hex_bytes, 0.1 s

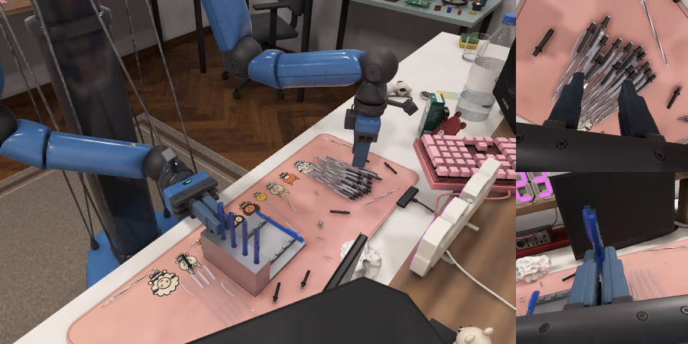R -65 515 470, 64 0 -77, -77 0 -64, 9. L 242 549 718, 0 100 0, -19 0 -98, 40. Base. Camera 1375, 0 64 77, 100 -1 0

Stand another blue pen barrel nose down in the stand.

7E67FC7FD7FE7FB7F5BD880080080080080080091C800800800
